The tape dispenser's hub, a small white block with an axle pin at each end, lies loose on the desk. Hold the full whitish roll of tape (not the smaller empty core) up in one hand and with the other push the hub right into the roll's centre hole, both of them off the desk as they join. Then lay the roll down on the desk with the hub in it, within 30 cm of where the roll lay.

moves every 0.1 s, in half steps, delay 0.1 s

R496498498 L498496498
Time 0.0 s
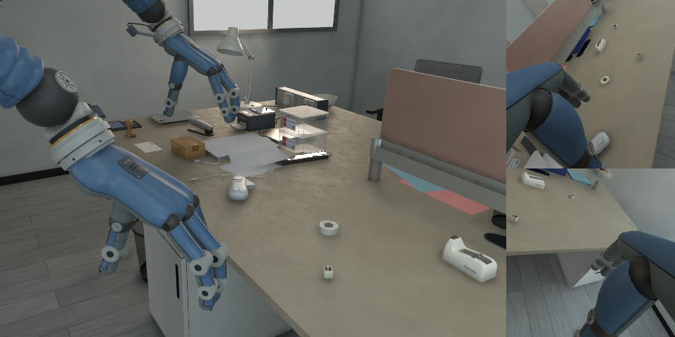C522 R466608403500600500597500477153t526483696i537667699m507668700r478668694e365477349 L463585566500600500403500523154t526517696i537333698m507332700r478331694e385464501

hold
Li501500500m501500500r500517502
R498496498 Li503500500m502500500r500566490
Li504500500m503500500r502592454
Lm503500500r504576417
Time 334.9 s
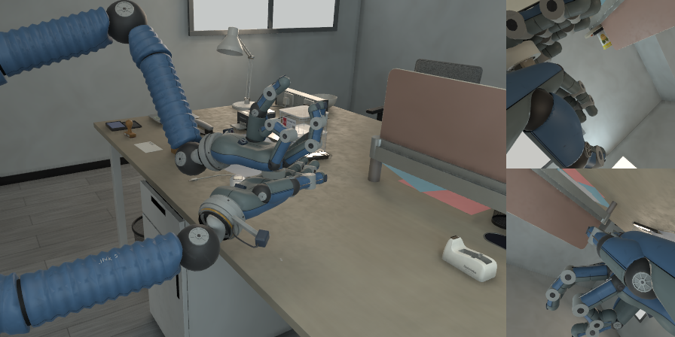C522 R519570476529416545545554571045t592665619i546729655m509745662r470732654e381610380 L524554478542412477426453548064t526470698i542381700m511380699r482436606e415522559

R496456498499492516500m499495507r499496505 L507552526
R498458496497492516500 L507552528517502475500
Rm499494507r499497505 L507552530517504475500
Rm499491510
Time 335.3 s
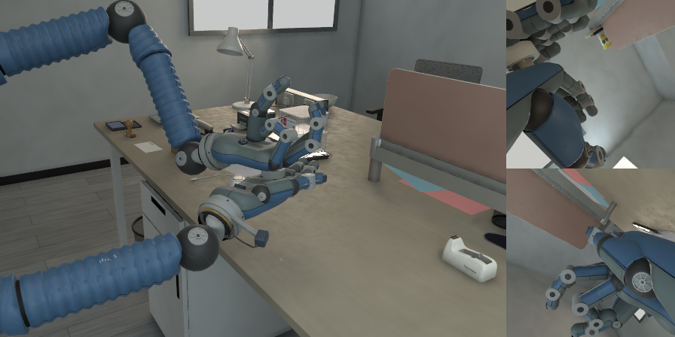C522 R519570476529416546545554571047t592665619i546729655m508749659r470731655e381610379 L525554479542412477426452547064t526470698i542381700m511380699r482436606e415522559

Rm499488513
Rm499492508r499492509
Rm499487513r499492509 Lt501500500
R494496498500500500500m498494505 L496496498500500500500
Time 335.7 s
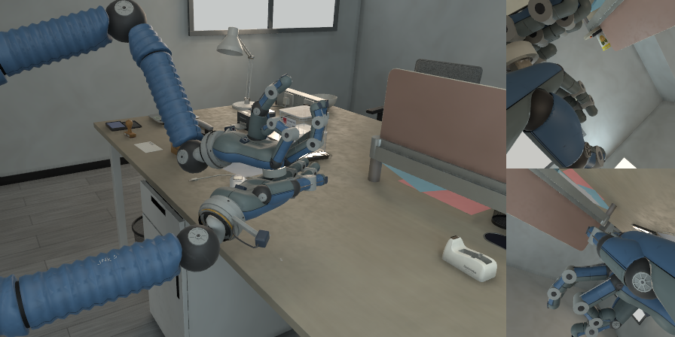C522 R520570476529416546545555570045t592665619i546729655m509744664r470732654e381610379 L526553480542412476426452547064t526470698i542381700m511380699r482436606e414522560

Rm497495503r499493508
Rr500495506
Rm499501495r500498502
R502510496m500503496r501500501 L502506500
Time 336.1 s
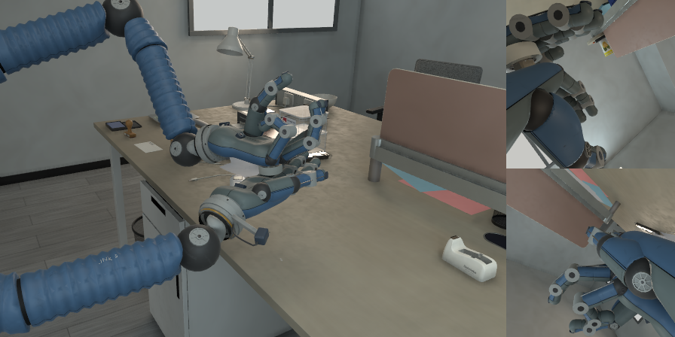C522 R518568476526415546547553570042t592665619i546729655m507738670r468726661e381610380 L525552480548415479428448547064t527470698i542381700m511380699r482436606e412519561

Rm500502498r501501500
Rm501501500r501501499
R496504496r501499501
Rm501500501
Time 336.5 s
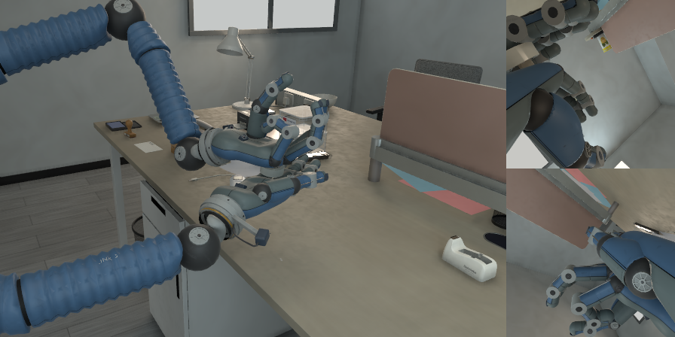C522 R519569476528415545546553571043t592665619i546729655m507741665r469729659e381610380 L526552479544413478427451547064t527470698i542381700m511380699r482436606e414520560

Rm501500500r500500499
Rm500502499
Rm500502498r500502498
Rm500503497r500503498
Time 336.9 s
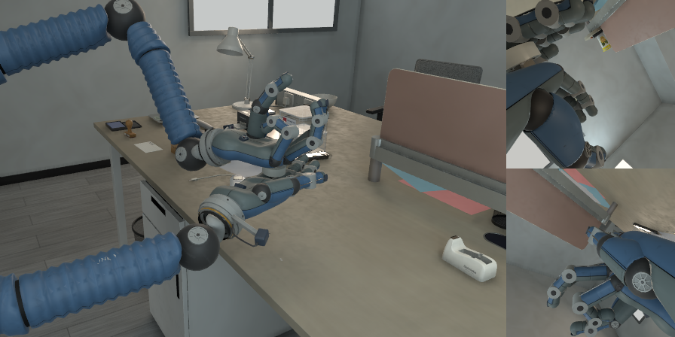C522 R519569476529416546546554571044t592665619i546729655m508742665r470728658e381610379 L525553480543413477427451547064t527470698i542381700m511380699r482436606e414521560

Rr500502498
Rm500501499r500501498 L496498498
R496500498500498502500r500499500 L496486498502500496500
R498504498498498504500 L496474498504500496500
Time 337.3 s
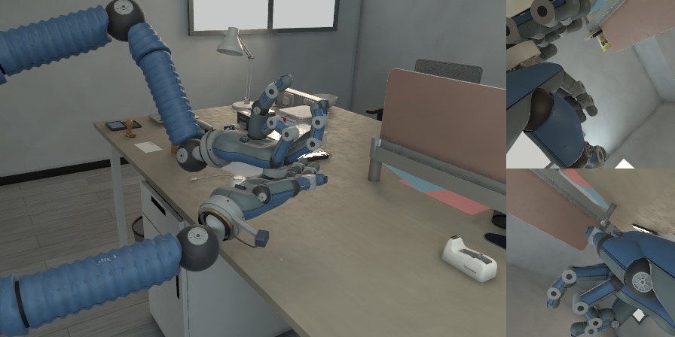C522 R519570476529416546545555571045t592665619i546729655m508745662r469731655e381610379 L526553480543413477426451547064t527470698i542381700m511380699r482436606e414521560

R498508498498498506500 L496462496506500494500
R498506496498498506500 L498456494506500494500
R496504496r500501500 L497458488506500494500
R496502496500498502500 L497466488506500496500t500501501
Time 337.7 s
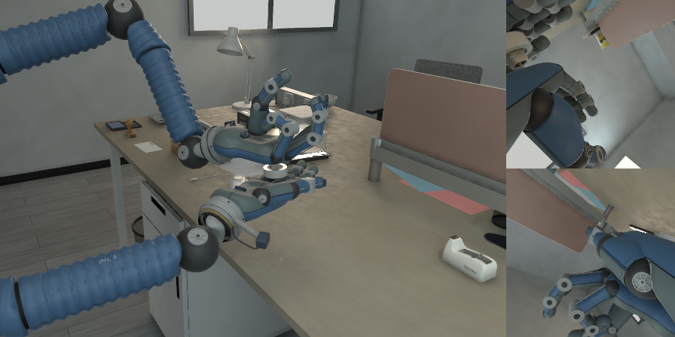C522 R520572476531418547543557571045t592665619i546729655m508745662r469731656e381610378 L525550480540412475425453546063t526469697i542381700m511380699r482436606e413520560

L497476488t500502501
hold
R496494498
Lt499504500
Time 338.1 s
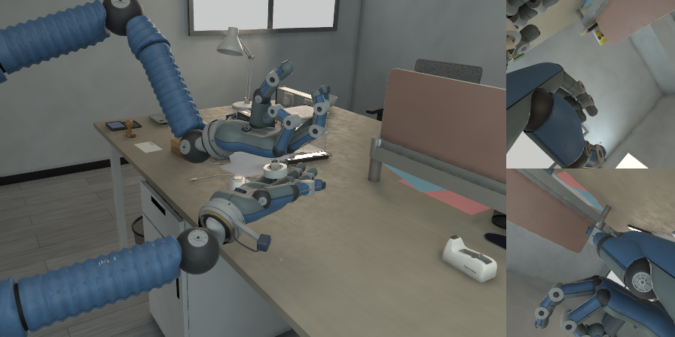C522 R520573476531418547541557571045t592665619i546729655m508745662r469732655e381610378 L525546478538412472424453545062t527468698i542381700m511380699r482436606e413518560

L496496498
hold
R496496496 Lt499503500
hold
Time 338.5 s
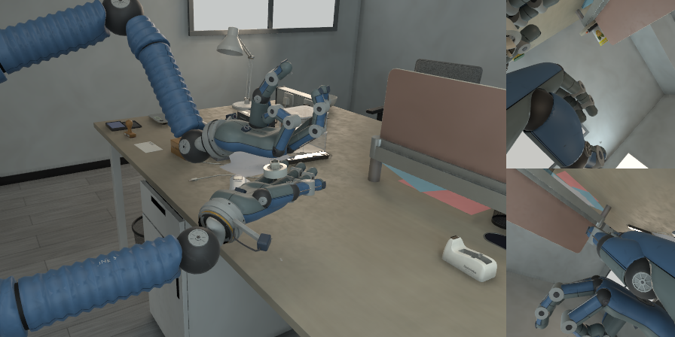C522 R520573476531418548541557571045t592665619i546729655m508745662r469732655e381610378 L525546478538412472424453545064t527470698i542381700m511380699r482436606e413517560

hold
Lt499500500
Lt500499500
hold
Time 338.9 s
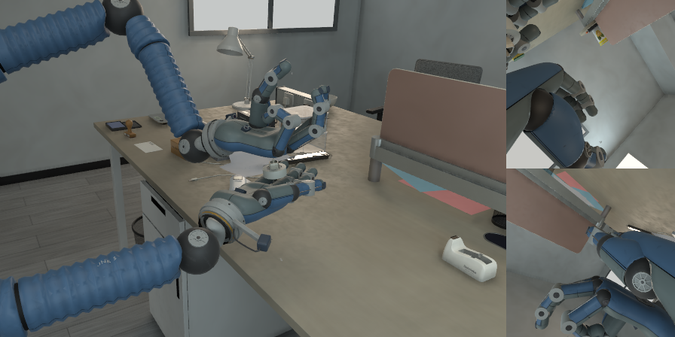C522 R520573476531418548541557571045t592665619i546729655m508745662r469732655e381610378 L525546478538412472424453545065t526472698i542381700m511380699r482436606e413517560

Lt500498500
Rr500502498
hold
Rr500501498
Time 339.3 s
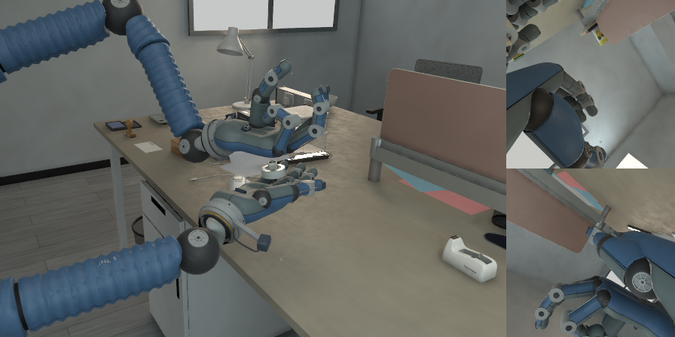C522 R520573476531418548541557571045t592665619i546729655m508745662r469733654e381610378 L525546478538412472424453545065t526471698i542381700m511380699r482436606e412517560

Rr500499500
Rr500498501 Lt501498499
Rr500498502
hold
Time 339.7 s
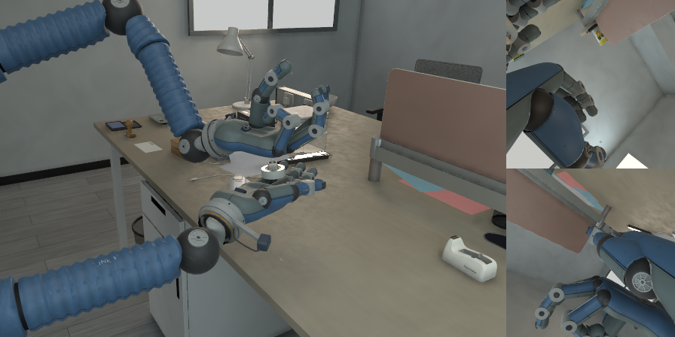C522 R520573476531418548541557571045t592665619i546729655m508745662r469732654e381610378 L525546478539412472424453545064t526471698i542381700m511380699r482436606e412517560

hold
hold
Lt500500501
hold
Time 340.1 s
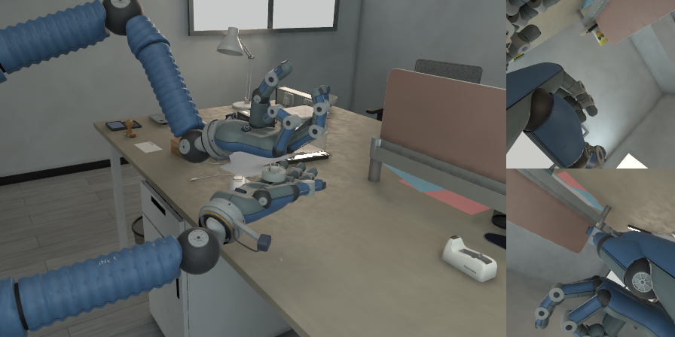C522 R520573476531418548541557571045t592665619i546729655m508745662r469731655e381610378 L525546478539412472424453545063t527469697i542381700m511380699r482436606e413517560

hold
R496494496 L494486492508500494500
R494492496502500498500 L489478486516500489500
L483464475525500483500t500501500
R494492496 L476458467535500478500
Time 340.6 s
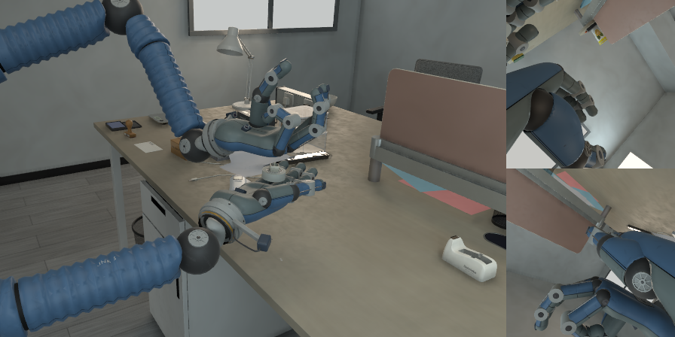C522 R520573476531418547541557571045t592665619i546729655m508745662r469731655e381610378 L525545477536412470423453543063t527469698i542381700m511380699r482436606e412517560

R494492496502500498500 L474454463539500476500
R494490496504500498500 L474456461541500474500
R494490496 L474462463541500474500
R494492496504500498500 L476466463541500474500
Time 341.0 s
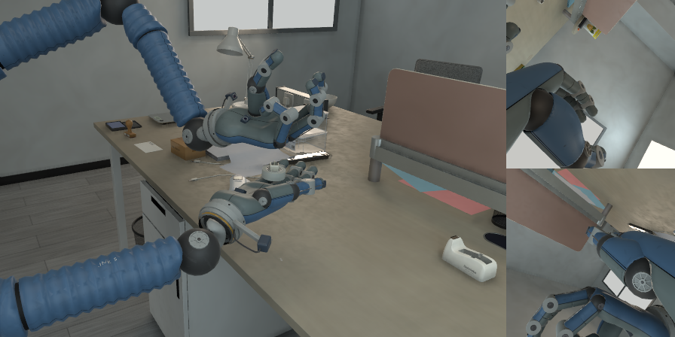C522 R520572475530417546542555572045t592665619i546729655m508745662r469731655e381610379 L520539470525416451417455534064t527470698i542381700m511380699r482436606e410510558

R494492496 L476474463543500474500
R494492496502500498500 L476476465541500474500
R494492496502500498500 L476482467541500474500
R494492494502500498500 L476486469541500474500
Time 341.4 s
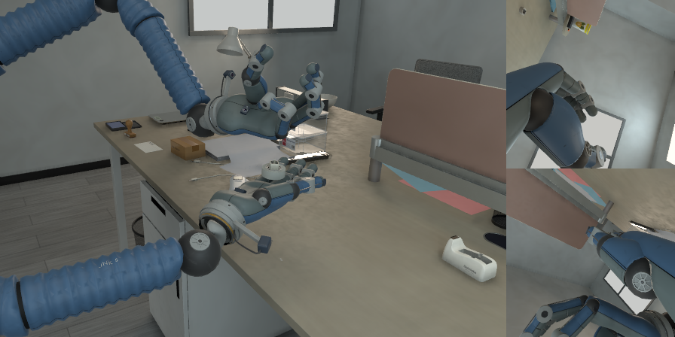C522 R519571475529416545542554573045t592665619i546729655m508745662r469731655e381610380 L516535463513428432411461524064t527470698i542381700m511380699r482436606e408502556

R494492494504500498500 L478490469541500472500
L481494473541500472500e498470462
R496494496502500498500 L481496473541502472500
L481494479537504472500
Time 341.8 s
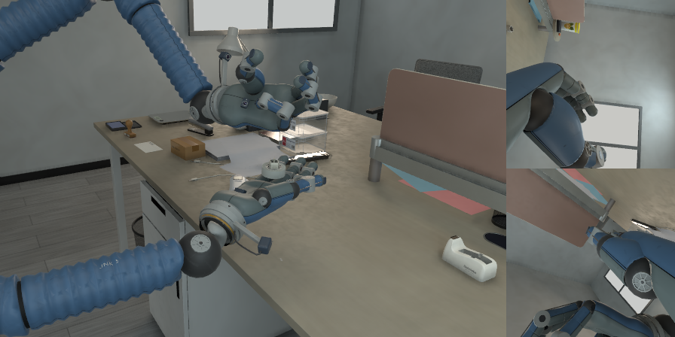C522 R519571475528415544543552574045t592665619i546729655m508745662r469731655e381610381 L512535458504445417406471515064t527470698i542381700m511380699r482436606e405495552

L483494485525504481500
L490496492514502489500
L494496496
hold
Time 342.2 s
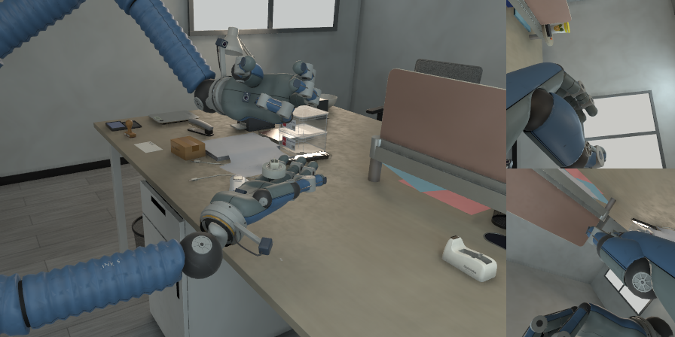C522 R519571475527414544543551574045t592665619i546729655m508745662r469731655e381610381 L510536455496460408403480513064t527470698i542381700m511380699r482436606e403490548

hold
R494494498
L496496496502502498500
L492498494512504491500
L486500491525506481500
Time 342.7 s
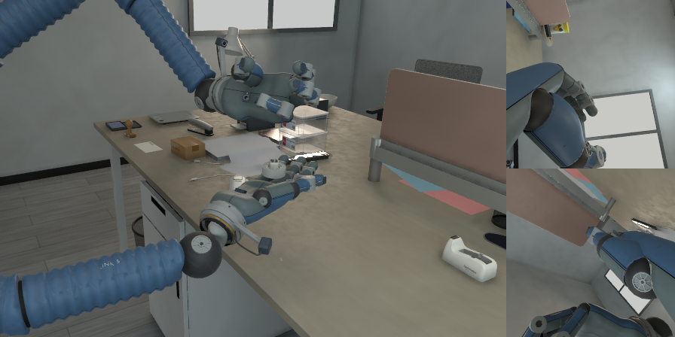C522 R519571475527414544543552574045t592665619i546729655m508745662r469731655e381610381 L510536454495461408403481513064t527470698i542381700m511380699r482436606e403490548

L481502487535508474500
L481506489539510472500t500495500i500504500m500503500
L483508489541512472500t500488500i500512500m500511500
L484514493541512474500m500511501
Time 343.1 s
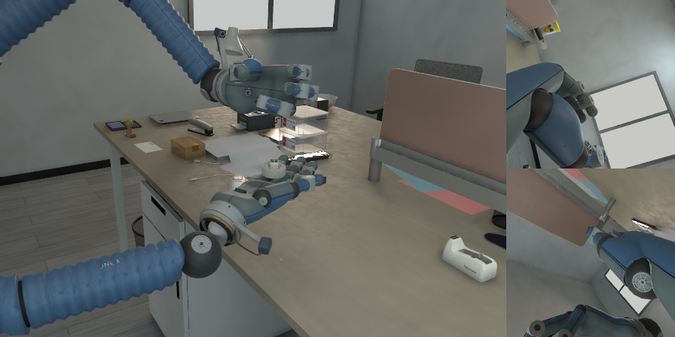C522 R519571475527414544543551574045t592665619i546729655m508745662r469731655e381610381 L507538452487480403402491515059t527467698i542383700m511382699r482436606e402487545

L486518497541510474500t500495499i499502500m500502500r500500499
L488522499541510474500t500499500i500502500m500502500r500500501
L490524502541510474500t500496499i500503499m500503499r500500499
L490528504541512476500t501488497i499508498m500508498r500499496
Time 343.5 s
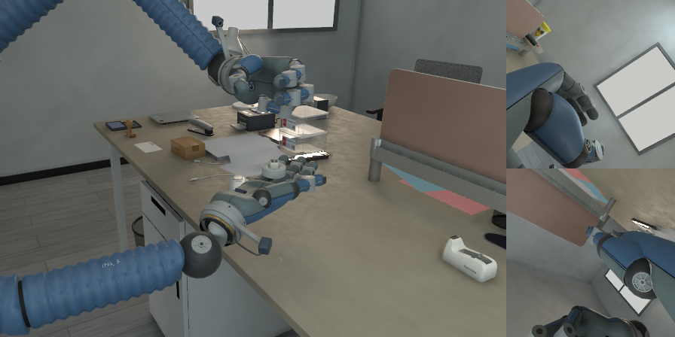C522 R519571475527414544543551574045t592665619i546729655m508745662r469731655e381610381 L505544452479506402402502521043t527459698i542391700m511390699r482436606e400482539

L492532506541512476500t500498500i500501500m500501500r500499500
L494534510543510476500t500495499i500502500m500502499r500500498
L497536512543510476500t499506502i501497501m500497501r500501503
L497536516543510478500
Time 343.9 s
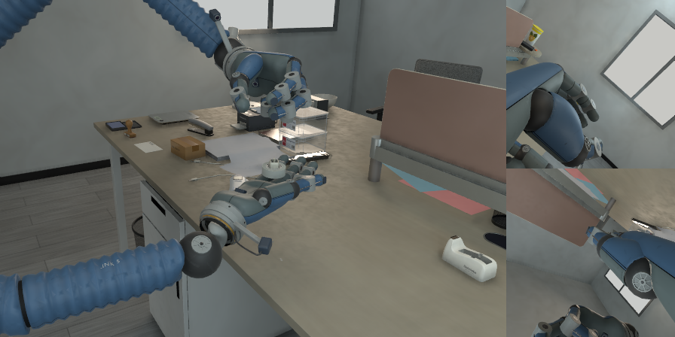C522 R519571475527414544543551574045t592665619i546729655m508745662r469731655e381610381 L504552454476532409405509529032t527452697i541395699m511394698r482435604e400479532

L499536518543510480500i500497501
L501536522545510480500e508500454
L503536524545508480500t500501500
L505536526545508480500
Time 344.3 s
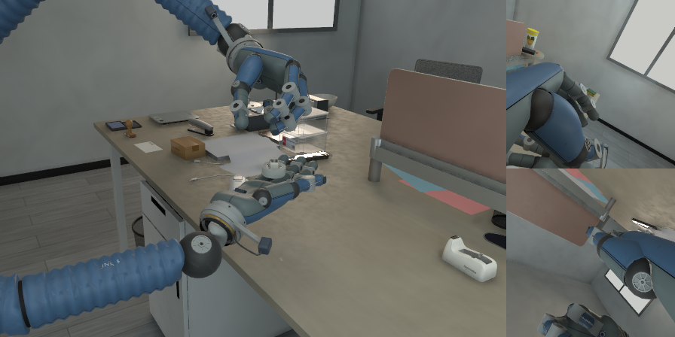C522 R519571475527414544543551574045t592665619i546729655m508745662r469731655e381610381 L504560458476557421408512537040t526457698i542392700m511392699r482436607e398476524

L507536528545508480500
L507534530547508482500
L508532532547506482500
L510530534547506482500
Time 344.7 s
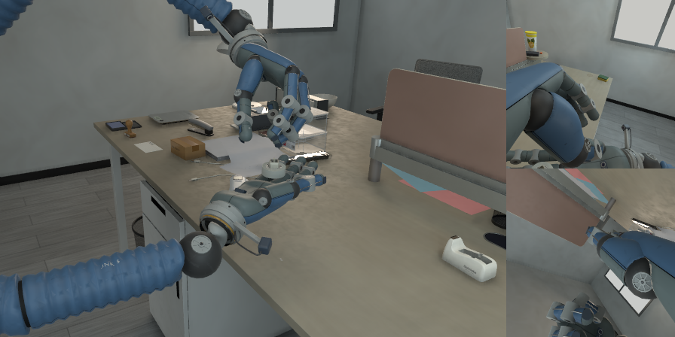C522 R519571475527414544543551574045t592665619i546729655m508745662r469731655e381610381 L506568464480577440411511544040t526458698i542392700m511392699r482436607e397473516

L510530538547506482500e503504442
L512528537547504482500
L514524539547504482500
L512522539547504482500
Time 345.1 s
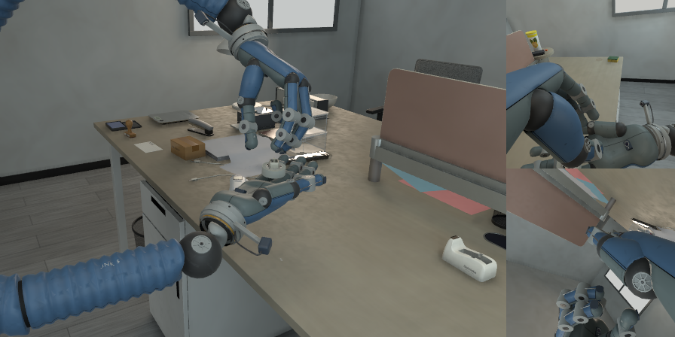C522 R519571475527414544543551574045t592665619i546729655m508745662r469731655e381610381 L509574472488592463413508549040t526458698i542392700m511392699r482436607e394471506

L514518539547502484500
L512516539547502484500
L512512533541500486500
L507508528533500488500e504516452
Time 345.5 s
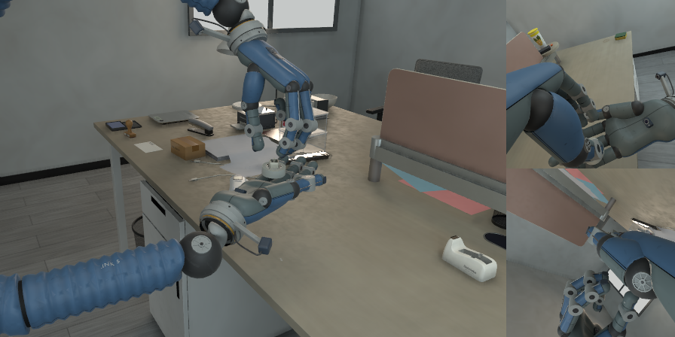C522 R519571475527414544543551574045t592665619i546729655m508745662r469731655e381610381 L512579481496599489414503552040t526458698i542392700m511392699r482436607e391470494

Le509516474
L500498508510500496500
hold
hold
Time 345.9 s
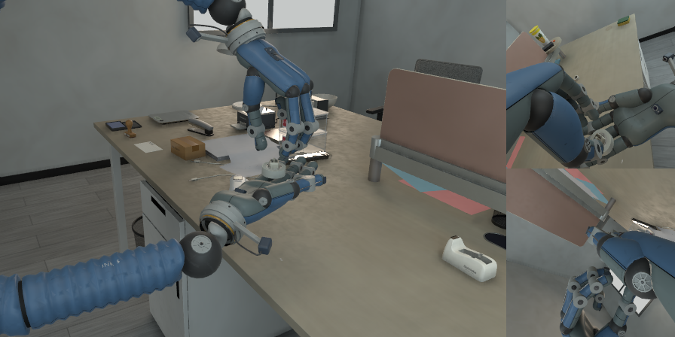C522 R519571475527414544543552574045t592665619i546729655m508745662r469731655e381610381 L514580484500600500414500552040t526458698i542392700m511392699r482436607e390470488

hold
hold
hold
L496498498
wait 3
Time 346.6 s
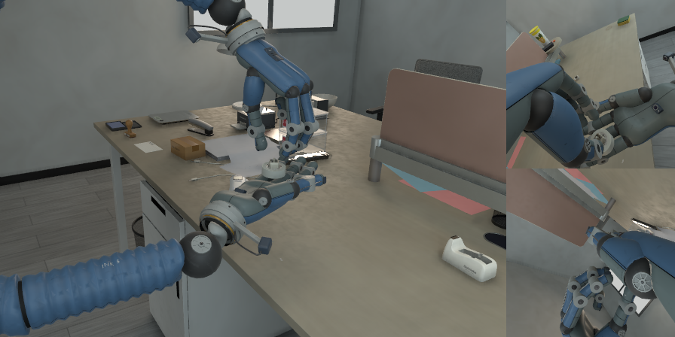C522 R519571475527414544543552574045t592665619i546729655m508745662r469731655e381610381 L514580484501600500415500552040t526458698i542392700m511392699r482436607e389470487

hold
L496502498502500500500t500504500i500496500m500496500
L496508498504500502500
L498516498t500507500i500493500m500493500
L498518500506500502500t500504500i500497500m500497500
L498518500506500502500t500507500i500493500m500494500
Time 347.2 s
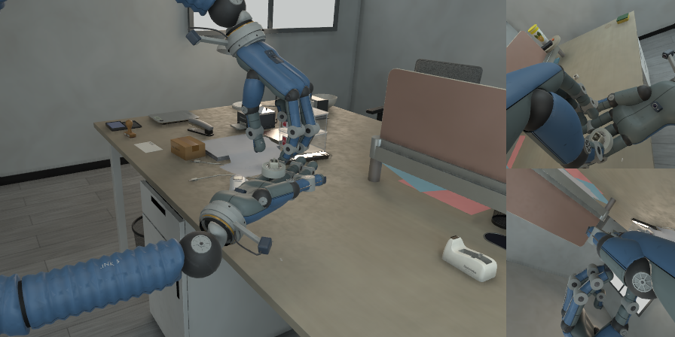C522 R519571475527414544543552574045t592665619i546729655m508745662r469731655e381610381 L513582484500600502415499552049t526462698i542387700m511387699r482436607e390471486

L496518500506500500500i500495500
L496516500506500500500
L496514500
L498512500m500499500
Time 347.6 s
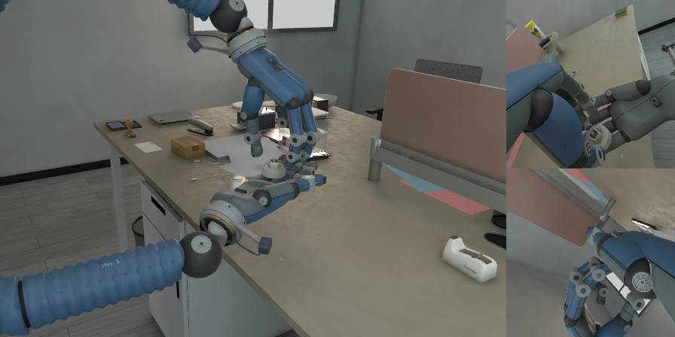C522 R519571475527414544543552574045t592665619i546729655m508745662r469731655e381610381 L514585485499600505415497552062t526469698i542381700m511381699r482436607e391472484

L498514500
L498518500
L496520500
L496518500
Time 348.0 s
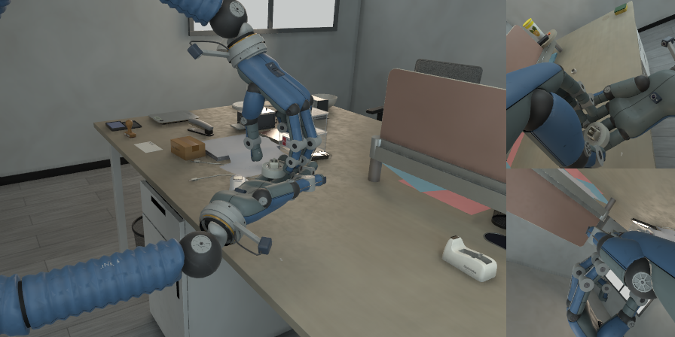C522 R519571475527414544543552574045t592665619i546729655m508745662r469731655e381610381 L514588485499600506415496552063t526469698i542381700m511380699r482436607e392473484

L496512498t501499500i500501500
L496508498t501496500i500503500m500501500r500500499
Lt500499500i500502500m500502500r500499500
Lt500496500i500502500r500500499
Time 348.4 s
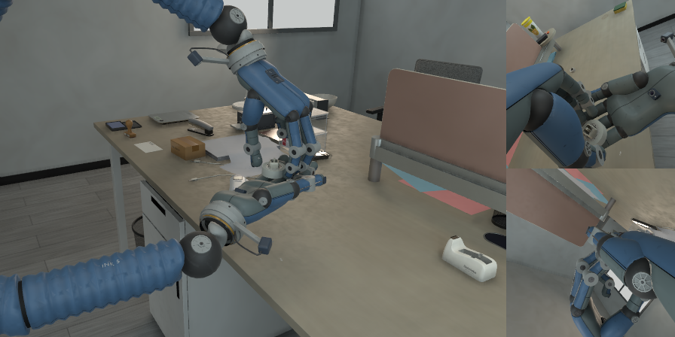C522 R519571475527414544543552574045t592665619i546729655m508745662r469731655e381610381 L514592485499600506415496552061t526468698i542382700m511381699r482436606e393474484

Lt500501500i500500499r500500501
Lt500497500i500505500m500503500
Lt500496500i500505500m500504500
Lm500504500
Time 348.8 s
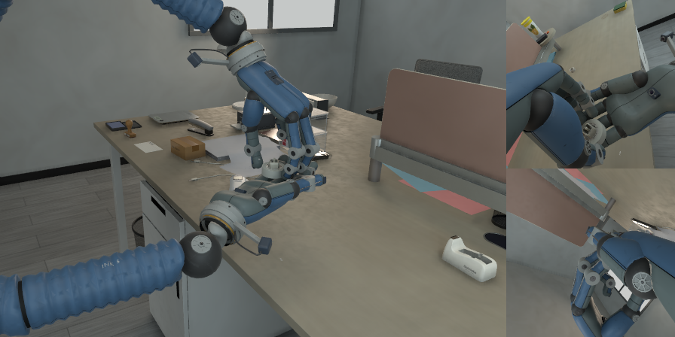C522 R519571475527414544543552574045t592665619i546729655m508745662r469731655e381610381 L514592485499600506415496552055t527466698i542386700m511384699r482436607e393474484

Lt500496500i500505500m500504500
Lt500496500i500505500m500504500
Lt500501500i500501500m500504500
Lt500498499i500502499m500501500r500500499
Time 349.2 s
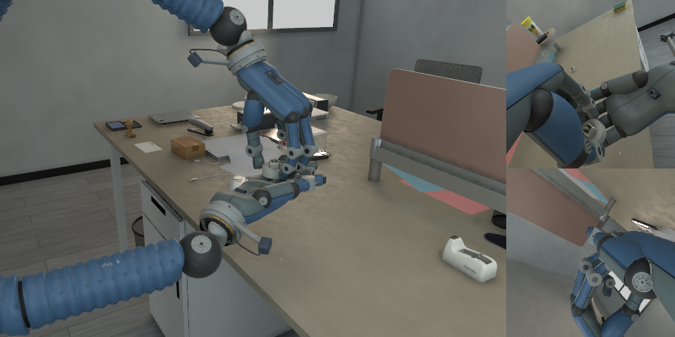C522 R519571475527414544543552574045t592665619i546729655m508745662r469731655e381610381 L514592485499600506415496552047t527463698i542390700m511388699r482436607e393474484

Lt500492498i500504499m500502499r500500497
Lt501488498i499506499m500504499r500500495
Lt501488498r500500495
Li499506499r500500495
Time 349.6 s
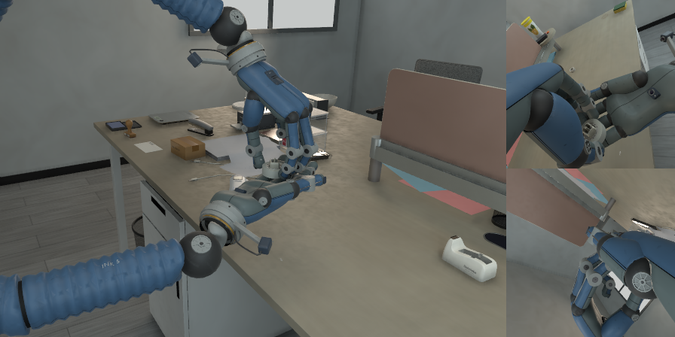C522 R519571475527414544543552574045t592665619i546729655m508745662r469731655e381610381 L514592485499600506415496552046t527461698i542391700m511389699r482435603e393474484

Lr500500495
Lr500499495
Lr500499496
Lr500499496
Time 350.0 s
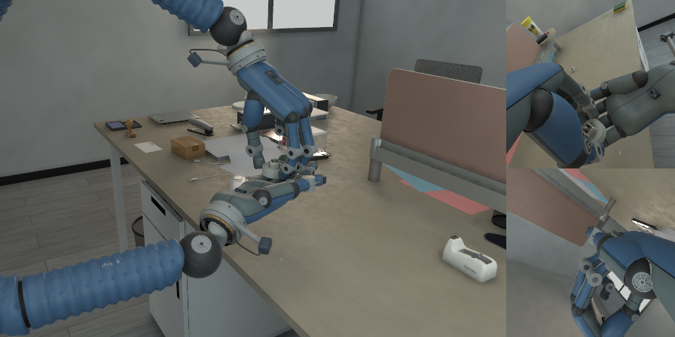C522 R519571475527414544543552574045t592665619i546729655m508745662r469731655e381610381 L514592485499600506415496552045t527461698i542391700m511389700r482435596e393474484

Rm500499501 Lr500499496
hold
Lr500498497
L496494498
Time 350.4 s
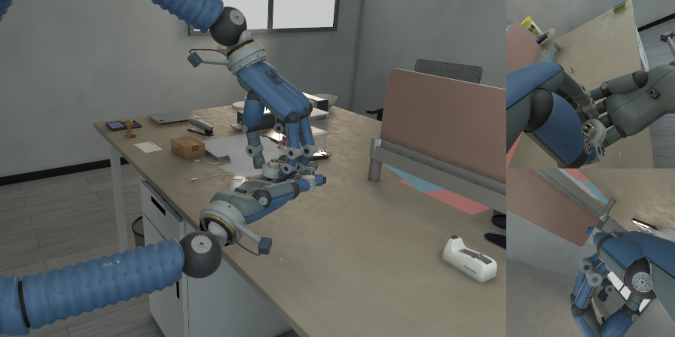C522 R519571475527414544543552574045t592665619i546729655m508744663r469731655e381610381 L514592485499600506415496552045t527461698i542391700m511389700r482433592e393474484

L494492492
L491492486e514512497
Rm500501500 L489494483e512512493
L489496481e512512493
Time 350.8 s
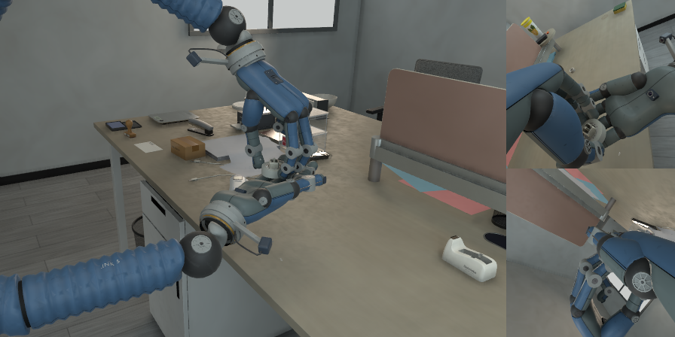C522 R519571475527414544543551574045t592665619i546729655m508744663r469731655e381610381 L513592484499600506415496552045t527461698i542391700m511389700r482432590e393474484

L489498484
Rm500501498 L491500488
Rm500500499 L494500494t501491499i499505499m500503499r500500501
Rm500501498 Lt500498499i500499499m500499499r500502507
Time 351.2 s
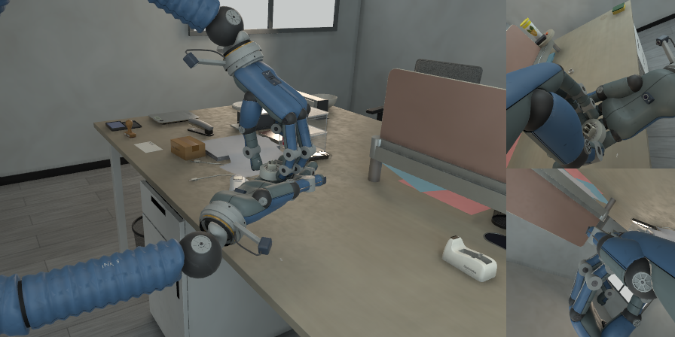C522 R519571475527414544543552574046t592665619i546729655m508746662r469731655e381610381 L512592482499600506415496552045t527461698i542391700m511389700r482432590e392473483

Rm500499501 Lt500505500i500493500m500494500r500501511
Lt500508500i500491500m500493500r500500511
Lt500508500i500492500m500494500r500501509
Lt500504500i500497500r500502506
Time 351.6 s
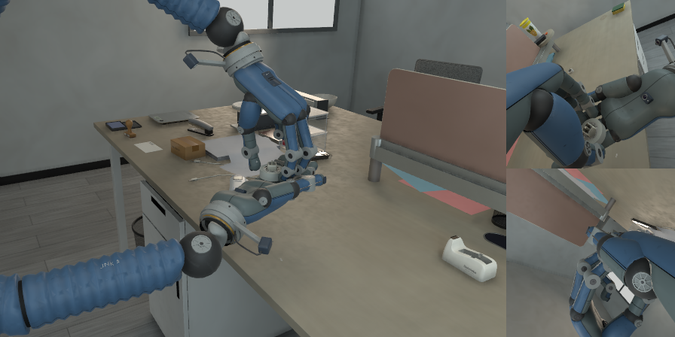C522 R519571475527414544543552574045t592665619i546729655m508745662r469731655e381610381 L512592482499600506415496552058t526467698i542383700m511382699r482433602e392473483

Lm500499500r500502503
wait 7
L498494498t500501500i500499500
L498488498
L498480496
